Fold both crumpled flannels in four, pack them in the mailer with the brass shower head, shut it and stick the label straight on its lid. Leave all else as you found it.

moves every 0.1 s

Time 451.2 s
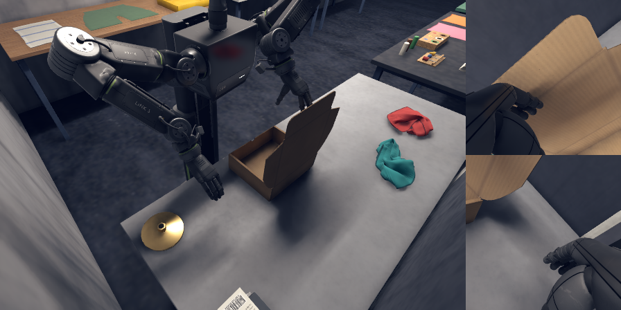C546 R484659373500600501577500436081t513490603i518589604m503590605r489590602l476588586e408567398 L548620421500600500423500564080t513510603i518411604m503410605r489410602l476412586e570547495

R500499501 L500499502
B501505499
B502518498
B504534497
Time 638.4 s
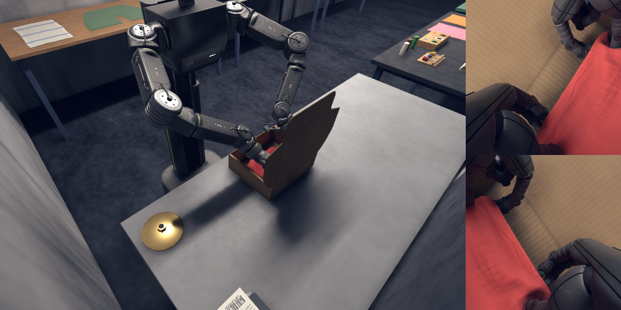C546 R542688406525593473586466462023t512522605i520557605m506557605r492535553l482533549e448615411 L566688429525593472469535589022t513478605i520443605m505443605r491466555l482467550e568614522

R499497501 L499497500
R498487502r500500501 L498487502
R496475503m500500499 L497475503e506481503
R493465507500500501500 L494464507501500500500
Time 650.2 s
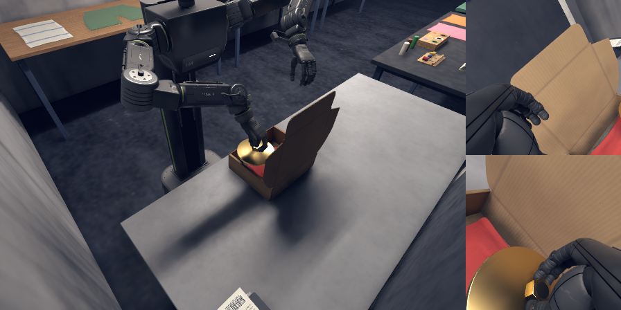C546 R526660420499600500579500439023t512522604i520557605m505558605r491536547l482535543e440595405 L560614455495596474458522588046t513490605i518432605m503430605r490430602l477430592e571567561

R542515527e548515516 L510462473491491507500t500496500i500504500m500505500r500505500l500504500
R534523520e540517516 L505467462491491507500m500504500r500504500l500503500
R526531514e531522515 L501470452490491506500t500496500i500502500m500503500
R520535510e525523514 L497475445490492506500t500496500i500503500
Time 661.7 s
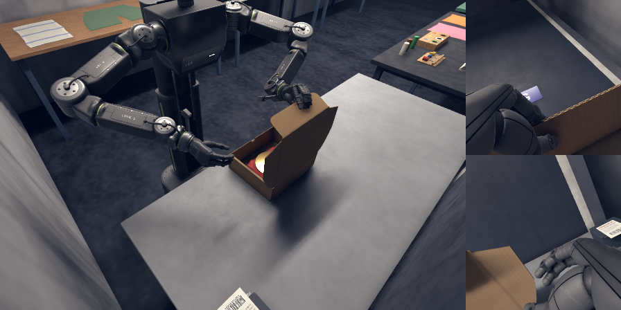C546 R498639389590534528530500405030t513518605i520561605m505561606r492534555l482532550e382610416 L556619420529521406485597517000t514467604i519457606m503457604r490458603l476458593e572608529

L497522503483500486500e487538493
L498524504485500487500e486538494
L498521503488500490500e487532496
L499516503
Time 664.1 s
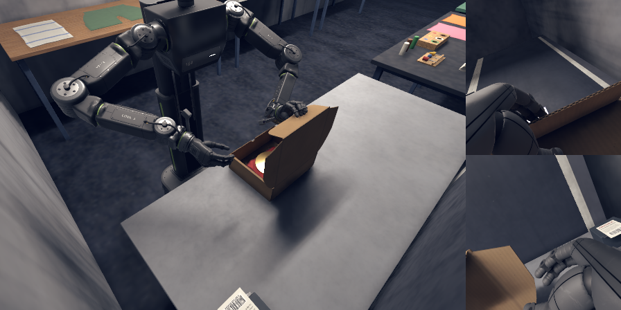C546 R498639388590534528530500405030t513518605i520561605m505561606r492534555l482532550e382609416 L555632421530499405501600499036t513483604i517435605m504433604r491433601l477434592e564630529

L499485503504500504500t500508500i500491500m500493500r500494500l499494500
L498483503504500504500t500507500l500494500
L499486503503500503500i500497500m500500501
Li500502500r499501501l500498500
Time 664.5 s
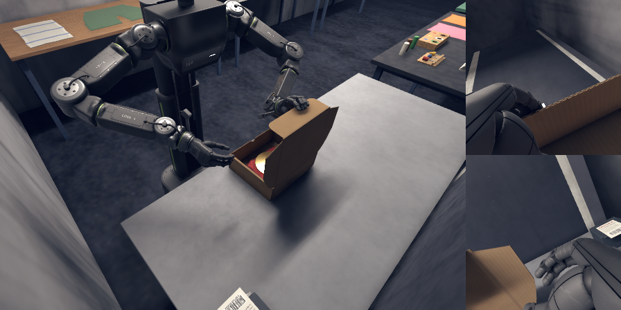C546 R498639388590534528530500405030t513518605i520561605m505561606r492534555l482532550e382609416 L554628421530504405497600503048t513490604i517428605m504429605r491428601l477427591e565628531

Li500503500r499502501
Li500503500m500502500l500501500
Lr500502501
Ll499502500
L500502502
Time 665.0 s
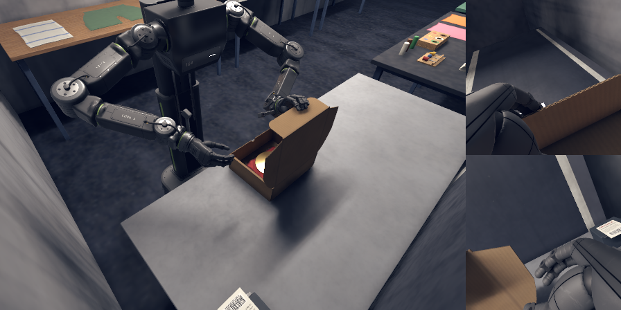C546 R498639388590534528530500405030t513518605i520561605m505561606r492534555l482532550e382609416 L554627421530505405497600504046t513490604i517431605m504431605r490431602l477428591e566628532

L500508503500499500500l499501501
L500513503l500501501
L500517502
L501518500500500501500
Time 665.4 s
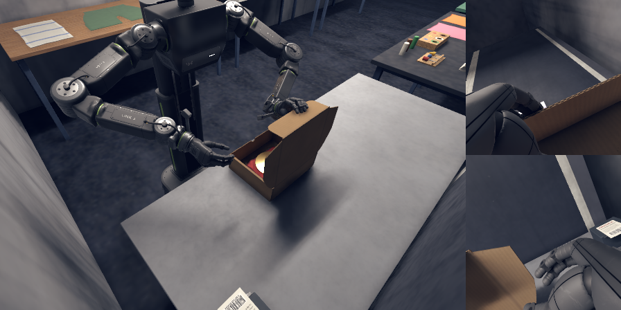C546 R498639388590534528530500405030t513518605i520561605m505561606r492534555l482532550e382609416 L554631422531505405497600504047t513490604i517431605m504430605r490430603l477429592e565629532

L503518499501500502500
L505517497502500502500
L506515496502500502500r499503499
L505512496502500502500m500503499r499504499l500499499
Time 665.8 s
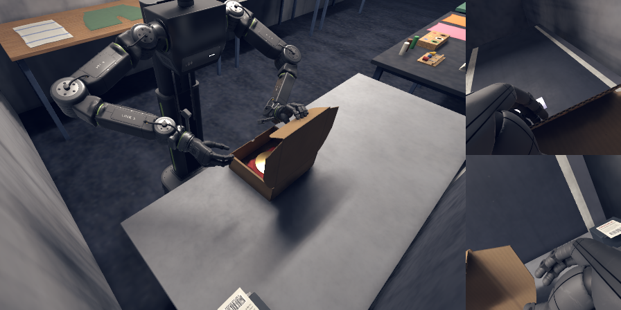C546 R498639389590534528530500405030t513518605i520561605m505561606r492534555l482532550e382609416 L556636420530506405495600505048t513490604i517431605m504428606r490427602l477429592e563631531

Lm500504499r499505499
L502505499m500506499r500507500l500500499
Ll500501500
Lm499507500r500508500
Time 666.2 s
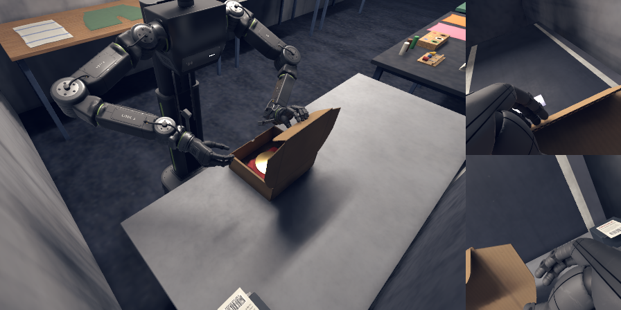C546 R498639389590534528530500405030t513518605i520561605m505561606r492534555l482532550e382609416 L556638420530507405495600506047t513490604i517431605m504430605r489428602l477429591e563632530

Lr500508499
hold
L501501501r500507499
L501502501
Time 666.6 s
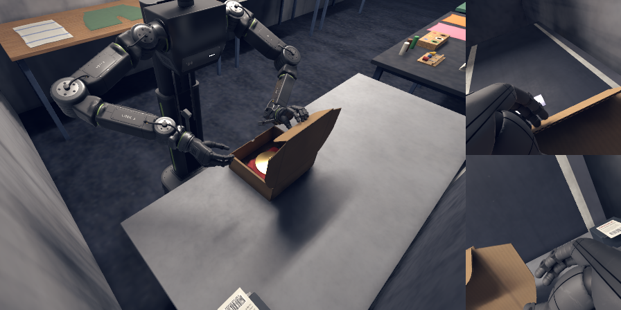C546 R498639388590534528530500405030t513518605i520561605m505561606r492534555l482532550e382609416 L556638420530507405494600506046t513490604i517431605m503432606r489431602l477430591e563632530

L501504501
L501505500m501503499
L501505500r501505500
hold
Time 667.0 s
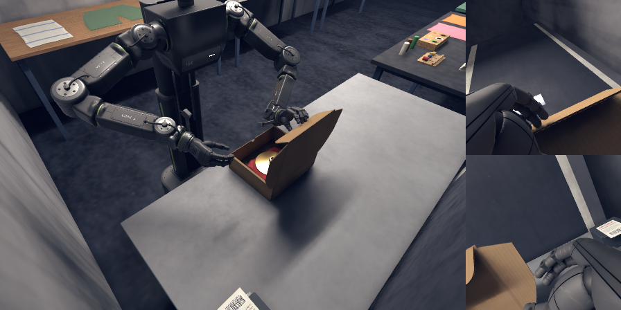C546 R498639389590534528530500405030t513518605i520561605m505561606r492534555l482532550e382609416 L556639420530507405494600506045t513490604i517431605m504434605r489432602l477430591e562632530

L499500502r501504500
L497494505m500501500r500504500
L495489508m499500500
L493485509m500499500r500503500
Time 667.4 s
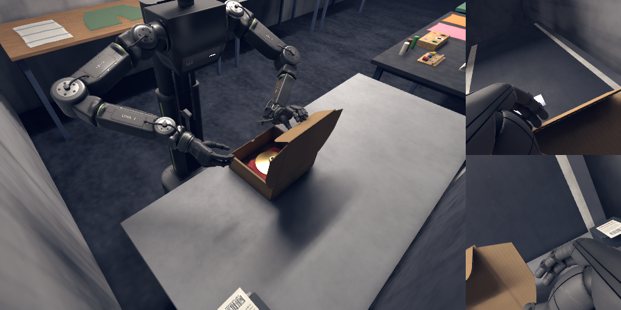C546 R498640388590534528530500405030t513518605i520561605m505561606r492534555l482532550e382609416 L555637421530508405494600506045t513490604i517431605m503434605r490433602l477430591e563632531

L493483509m500499500e507492506
L494481508m500499500r500502500
L496479507m500499500
L496477506m500499500r500501500
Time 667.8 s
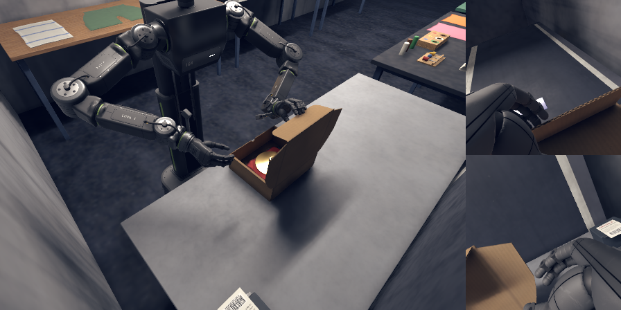C546 R498640388590534528530500405030t513518605i520561605m505561606r492534555l482532550e382609416 L553632423530508405494600507046t513490604i517431605m503432605r490433602l477430591e565630533

L497480505
hold
L499493502r499500500
hold
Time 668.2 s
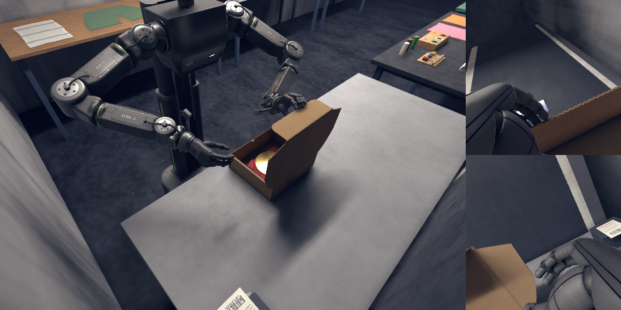C546 R498639388590534528530500405030t513518605i520561605m505561606r492534555l482532550e382609416 L553628424530508405494600506046t513490604i517431605m503432605r490433602l477430591e566628534

Lr499499500
hold
Lr500499500
hold
L499498509500501504500
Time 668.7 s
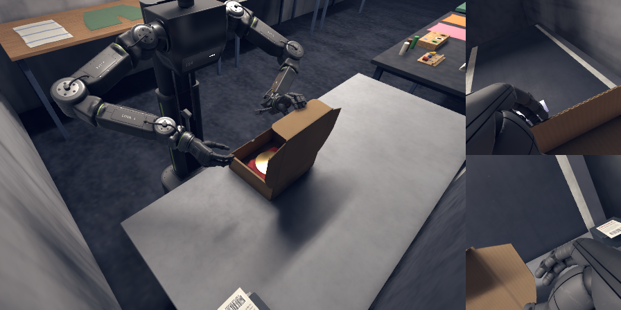C546 R498639388590534528530500405030t513518605i520561605m505561606r492534555l482532550e382609416 L553627424530508405494600506046t513490604i517431605m503431605r489431602l477430591e566628534

L498495521500502510500t500499500r501500500
L501494531500503516500
L506495535500503520500l500501500
L513498535500504522500t500497500i500502500r500501500e507493533
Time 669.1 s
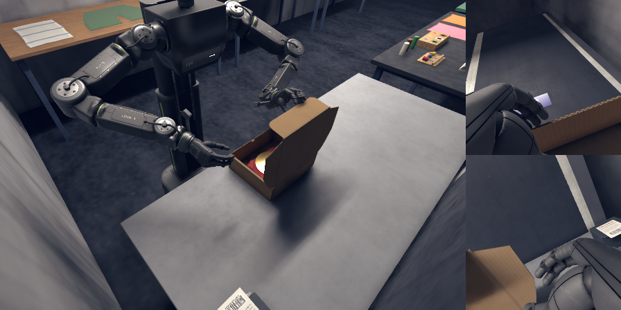C546 R498640388590534528530500405030t513518605i520561605m505561606r492534555l482532550e381609416 L552626429527511404483598507045t513490604i517431605m503431605r490431602l477430591e568628541

L519500532500504522500t500491499i500505500m500502500l500502500e507491533
L522502530500504523500t501485498i500508499m500504499e506490533
L524504529500504523500t501481496i500510499m500506499r500503500l500502500e505490533
L525504529500504523500t500505501i500499501m500501501r500504500e504489533
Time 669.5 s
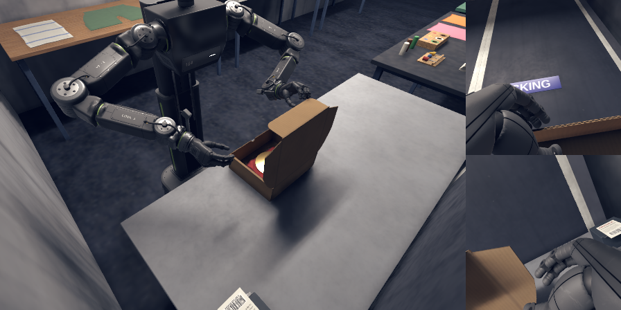C546 R498639388590534528530500405030t513518605i520561605m505561606r492534555l482532550e382609416 L559627440518518403457590509025t514475602i517440604m503435604r490431602l477432591e570625552

L525504529500504523500t499510502i500497501m500501501r500506500l500502500e503487533
R500499501 L526504528500504523500t499512502i500495501m500499501r500502500
R501499500 L526504526500504523500t500503501i500499500m500501500r500502500l500502500
R502499498500500499500 L528505524500504523500t500501500r499500500l500501500
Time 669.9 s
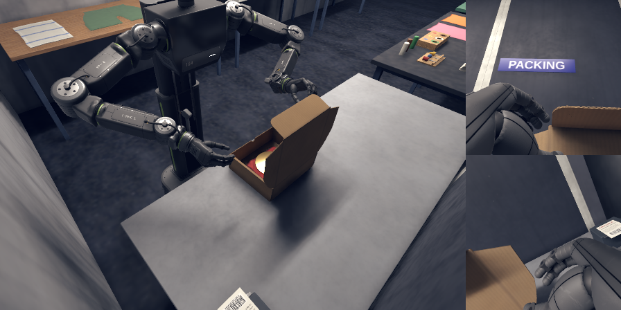C546 R499639388590534528530500405030t513518605i520561605m505561606r492534555l482532550e382609416 L567629449508521403436576511036t513485605i517436606m503436605r490436602l477434591e570620563

R504498496500501498500 L529505523500504523500
R506498494500502497500e506511499 L531506520500504523500e496492528
R507497492501502497500e507513499 L532506517500504523500e489507528
R508497490501503496500e509516499 L535507515500504523500e483521527
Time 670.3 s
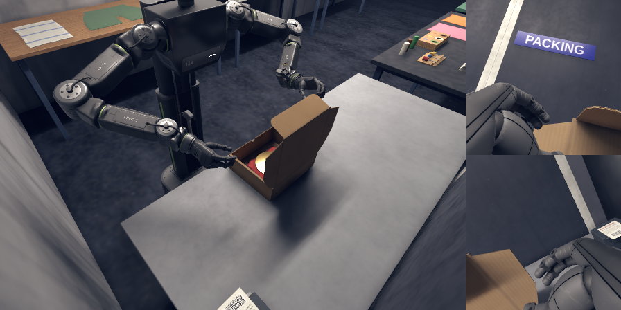C546 R500639387591532527529500404030t513518605i520561605m505561606r492534555l482532550e383612416 L575630455499522402421560514036t513485604i517436606m503436605r489436602l477434591e569618573

R510496488501503496500e511516499 L537508513500504523500e480528523
R512496486501503495500 L539509510500503523500e483525515
R515496484501504495500 L539508506500503523500i500501500r501501500l500501500e489518506
R520496480501504494500t500499500 L539507498500503523500t500499500m500501500e496513494
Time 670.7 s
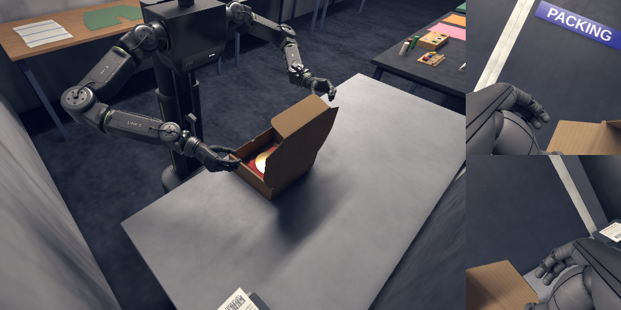C546 R504638383593528525526500403030t513518605i520561605m505561606r492534555l482532550e387617415 L586633459489521403409537518036t513485604i517436606m503436605r489436602l477434591e564625579

R525497476501505493500t500500499 L538507489500504523500l500502500e503508483
R531497472502505491500t500499500m500501500 L537506477500504523500t500497500i500502500r500502500e509504471
R536498468502506491500t500499500 L536506466500504522500t501490498i500506499m500502499e514498459
R532498472502506492500i500501500 L528503467500503518500t500496500i500503500m500501500e514493461
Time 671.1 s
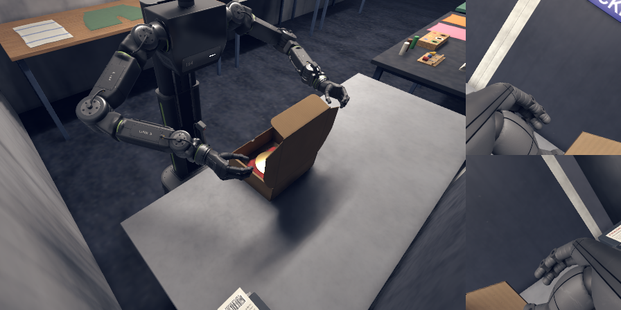C546 R514637373596519520521500402031t513518605i520561605m505562606r492534555l482532550e397624414 L600636453478516404403509523030t513481604i517439605m504438605r490438602l477436591e565628572

R521499482 L517501477t500502500i500499500
R509499493
hold
hold
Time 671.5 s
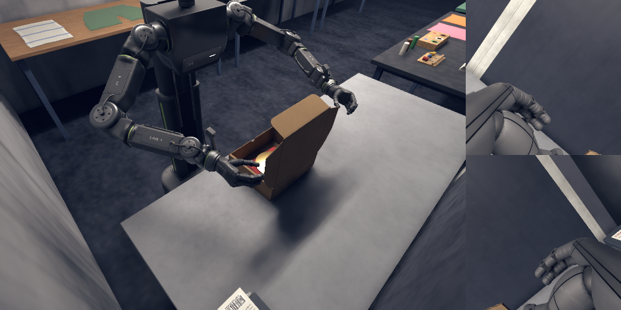C546 R520637368597514517517500402032t513517605i520562605m505562606r492534555l482532550e404628413 L604637447475514404403500525031t513482604i517439605m504438605r490438602l477436591e568626565

L499499501
hold
hold
R499500500 L499499500
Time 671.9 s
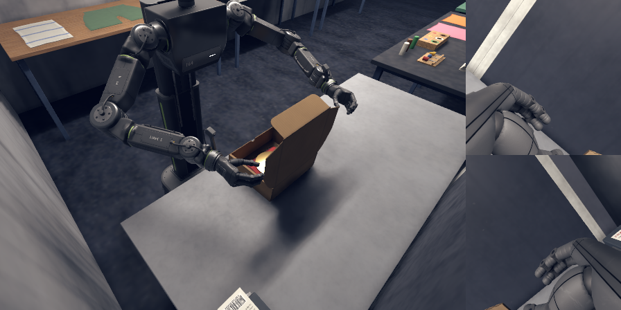C546 R520636368598514517517500401032t513517605i520562605m505562606r492534555l482532550e404628413 L604637447476514404403500525032t513483604i517439605m504438605r490438602l477436591e568626565

R498499500 L499499500
hold
R499499500
hold
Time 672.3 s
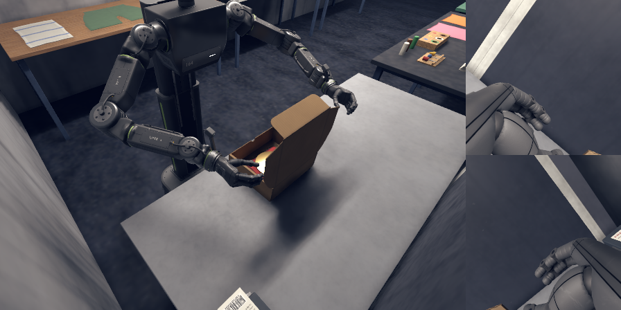C546 R519636368598514517517500401032t513517605i520562605m505562606r492534555l482532550e404628413 L604637447476514404403500525032t513483604i517439605m504438605r490438602l477436591e568626565

hold
hold
R505499508t500501500i500499501m500499500 L492499495r500501500l500501500
R512499514i500498501m500498500 L484499490t500496500i500503500m500501500r500502500l500502500
R517500520t500505499i500499500m500497499 L478499485t500499500i500502500m500502500e495513488
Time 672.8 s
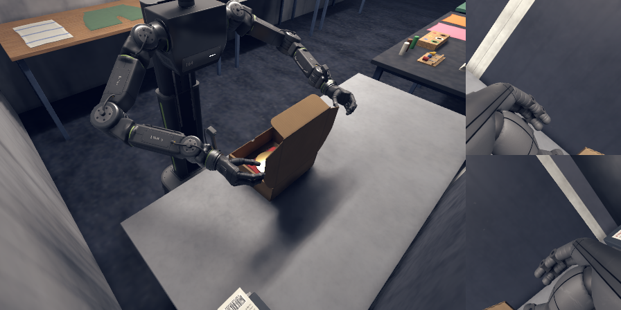C546 R521636370598514517517500401030t513518605i520561606m505561606r492534555l482532550e405629414 L603636445476514404403500525031t513482604i517439605m504438605r490439602l477437591e568626564

R519500522t501510498i500496499m500495499r500500498l500501499 L476499483t500497500i500502500r500502500l500502500e494516486
R519500523t500501500i500498500m500499500r500500501l500500501 L476499483t500491498i500505499m500503499
R519499522i500499500r500500501l500500501 L477500484t500499500i500501500m500501500
R513499516 L483500489t500495499i500504499m500502499
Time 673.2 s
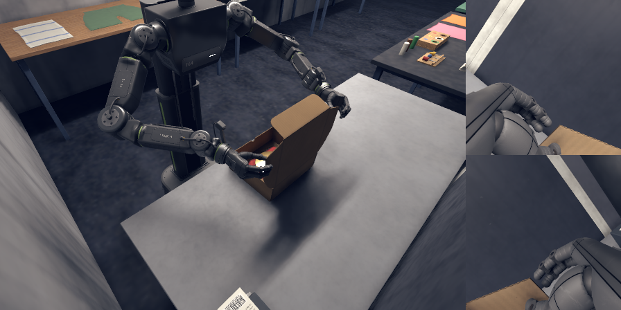C546 R527637376598514517517500401024t513522604i520558606m505558605r492534555l482533550e409632415 L595636440476514404403500525021t513476603i517443605m504441605r490441602l477439591e566631560

Lt500504501i500498500m500500501
L496499498
Rt500503500i500497500m500497500 Lt500501501i500501501m500501501r500503500l500503500
Rt500505500i500495500m500495500 Lt500497501m500505500r500505500l500505500
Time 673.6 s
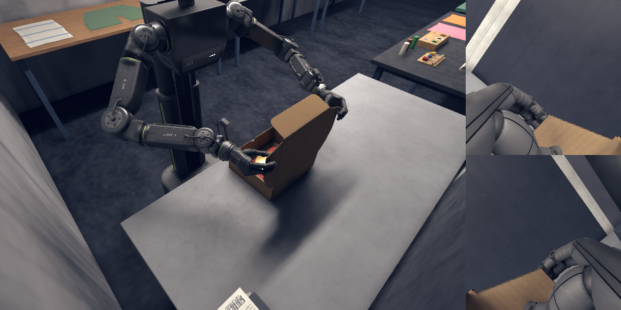C546 R529637379598514517517500401026t513520604i520558605m505559605r492534556l482533550e410633415 L593637438476514404403500525025t513479604i517442605m504441606r490441602l477439591e565632559

Rt500505500i500495500m500495500 Lt500496500i500504500m500506499r500505500l500505500
Rt500504500i500495500m500495500 Lt500495500i500506500m500506500r500506500l500505500
Rt500504500i500495500m500495500 Lt500495500m500505500r500505500l500504500
Rt500504500i500495500m500495500 Li500505500m500505500r500506500l500504500
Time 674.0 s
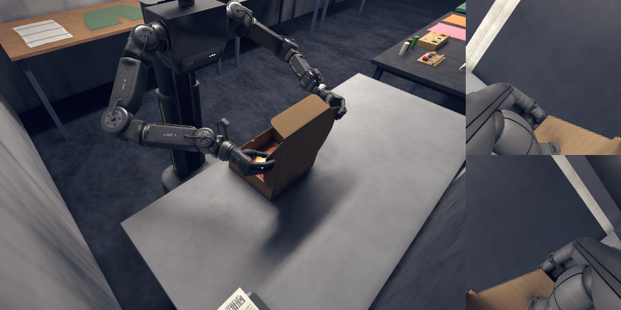C546 R529637379598514517517500401012t513527605i520551606m505552605r492534556l482533550e410633415 L593637438476514404403500525012t513474605i517449606m504448605r490449602l477446591e565632559

Rt500504500i500494500m500495500 Lt500496500i500506500m500505500r500506500l500504500
Rt500505500i500494500m500495500 Lt500495500i500506500m500505500r500506500
Rt500505500i500494500m500495500 Lt499500500i500506500m500505500r500501499l500499500
Rt500502499i500498499 Lt500498500r500502499l500499500
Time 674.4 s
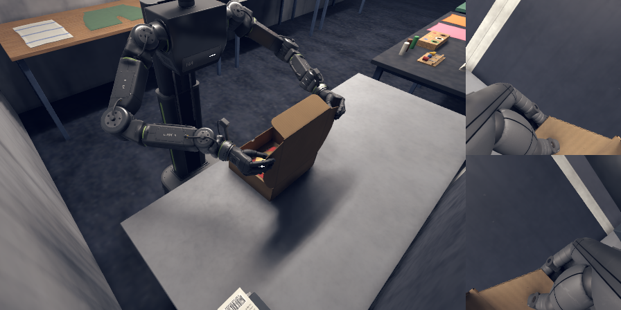C546 R529636379598514517517500401005t513529605i521547607m505545606r492534556l482533550e410633415 L593636438476514404403500525004t513472605i517454606m504455606r489453603l477449592e565632559

Rt501508497i498495497m500498498r500500499l500500499 Lt501491497i500505498m500501499r500502499
Rt502516494i497491496m499496497r500500497l501500498 Lt502484494i500508496m500501498r500502499
Rt503521492i497490495m499494496 Lt502479492i499510495m500503498r500503499
Ri499494497l501500498 Lt502482493i499507497m500504498
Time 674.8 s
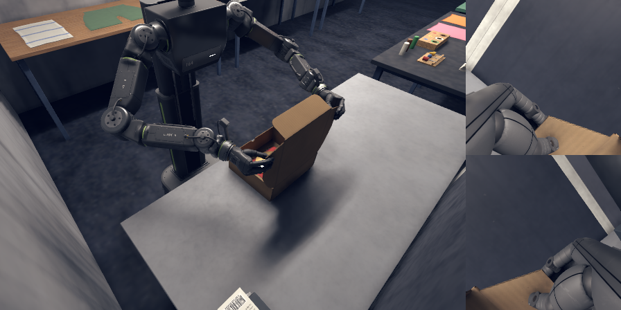C546 R529636379597514517517500402001t513531604i519543605m505544605r492534554l482533549e410633415 L593637438475514404403500525001t513469604i518457605m504455605r489453602l477448592e565632559

R499499501500501500500t502518493m500492496r500500498l501500498 L499499501500498500500m500505498
R498500504500507500500i499494498r500500498 L496500503500493500500i500507497r501504498
R496499507500514500500r500500498l500500498 L492500504500486500500i500508497
R495499511500519499500 L489500506500481500500e477533493
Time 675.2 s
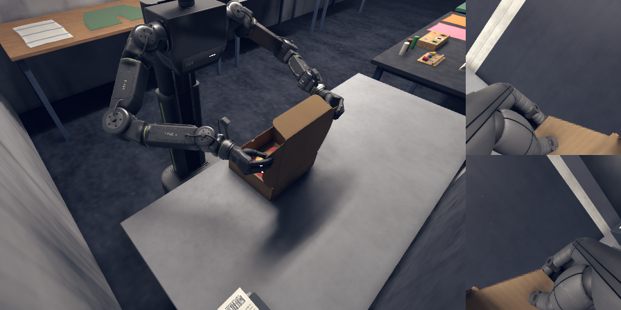C546 R529637379598515512512500401000t513532604i520544605m506544605r492534551l483533546e411635416 L592637438481514403402500519000t513469604i517457605m503456605r489454602l477448592e564635559

R494499512500522499500r500500498l500500498e514534524 L488499507500478500500
R495500512500523499500e518535526 L488500506500477500500
R495500513500523500500r500500498l500501498 L488500506499477500500
R496500513500523500500 L487500505499477501500
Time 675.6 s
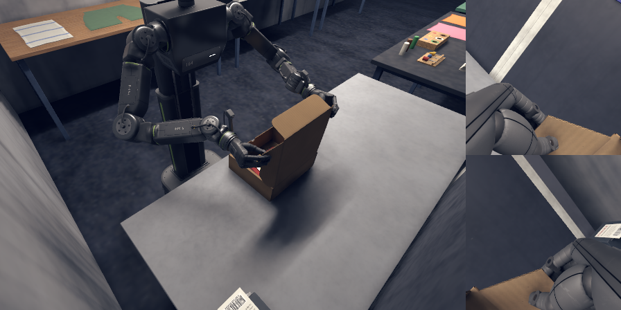C546 R527637382598514489488500401000t513531604i520544605m506544605r492533549l482533544e415645424 L590637440504514401400501496000t513469604i518456605m503456605r490453602l477448592e556645555

R497500514500523500500 L486499504499477501500
R498499514499524499500r500501499l500501499 L485499503500476500500
R499499515499524499500 L485499502500476500500
R500499516499523499500e540524535 L484499501500477500500e462525463
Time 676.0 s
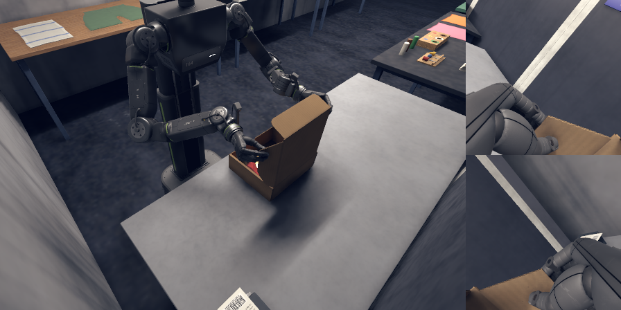C546 R526637385594514468467500406000t513531604i520544605m506544605r492534548l482534543e423653431 L587637441525514404403500474000t513469604i518456605m503456605r490453602l477447592e548653547

R501499518500522500500e542524540 L483499500500478500500e457524462
R503499520500518500500m498492495r499501499l500501500e540521541 L480499499499482500500e454523464
R505499522500514500500 L478499497499486500500e456518468
R507500523 L477499495e460514474
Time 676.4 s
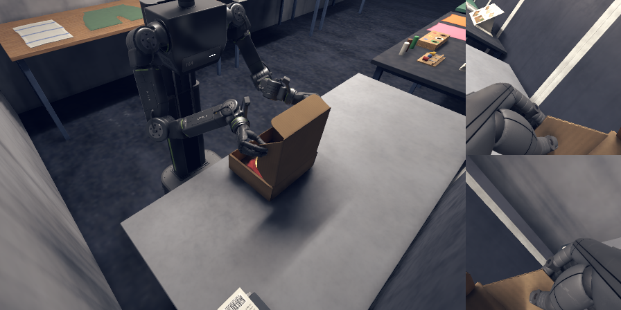C546 R526637390583514446446500416000t513533604i520544605m505545605r491535547l482535543e435660443 L582637441547514413412500452000t513468604i518457605m503456605r490453602l477448592e535660537

R509500524t502514494m500490495r500501500e520508524 L475500493500495500500
R510501524e518508527 L475501491
R511502524 L476501491t501486494m501505497
R509501518 L483500493
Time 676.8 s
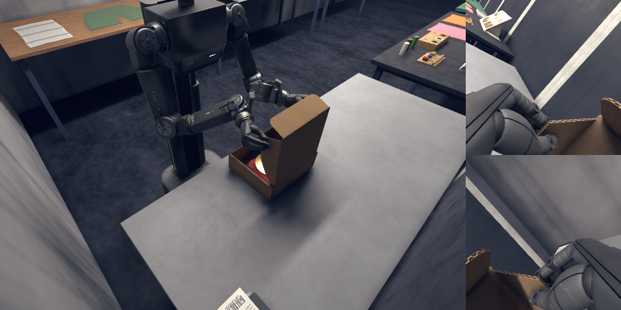C546 R529637397581514443442500418000t514533604i520544605m507544604r491536547l482535543e440662451 L575637439551514415414500448000t513467604i518456605m503456604r490456601l477448592e527663532

R506500512500500500500 L489500496
hold
Li499509496m500504498r500499500
R502499503
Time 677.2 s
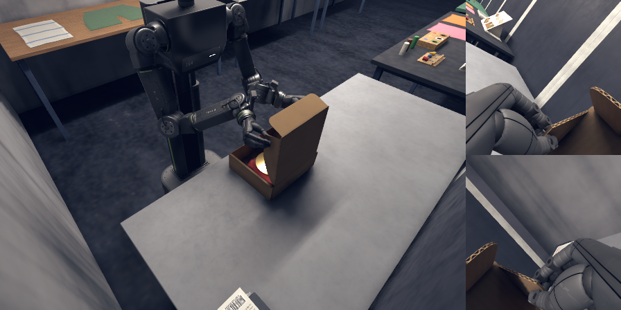C546 R530637399580514442441500419000t514533604i520545606m507545605r491536547l482535543e442663453 L572637438552514416415500448000t513467604i518456605m504456604r490457601l477448592e525663531

L498499499
R502499504t500508498i499496499m499496498 L498499499500502500500t500493497i500505498m500502499
R502499505500497500500t500501500i500500501m500500501 L497499500500503500500t500501500i501500500m501500500r500501500
R501499506t500499500i500501500m500501500 L497499500500504500500t500501500i500499500m500499500r500499500l500499500
R501500506500496500500t500498500i500501499m500501499 L496499501500504500500t500502500i500499500m500499500r500498500l500498500
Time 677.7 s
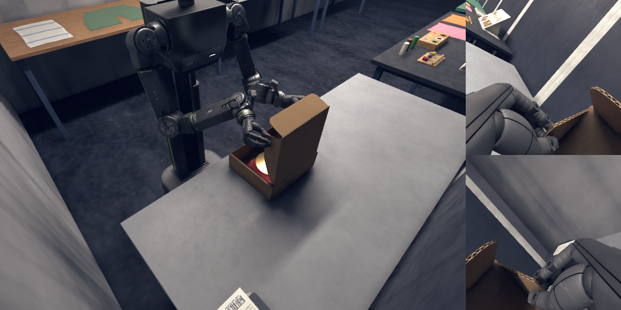C546 R530637400581514443443500418003t514532604i521548607m507547606r491536547l482535543e441663453 L572637438550514414413500450003t513469604i518453606m504453605r490455601l477447592e525663531

R500499506499496500500t500500499i499497499m500498499 L496499501500505500500t500501500r500499500
R500499506499495500500t500500499i500501500m500499500 L496500502500506500500t500502500i500500499m500500499r500499500l500498500
R499499506500493500500t500496500i499502498m500503500 L496499503500508500500t500505500i499495499m500495499r500494500l500494500
R499500507500490501500t500491500i500509497m500509499r500499503l500500502 L496499503501510500500i499493499m500493500r500492501l500495500
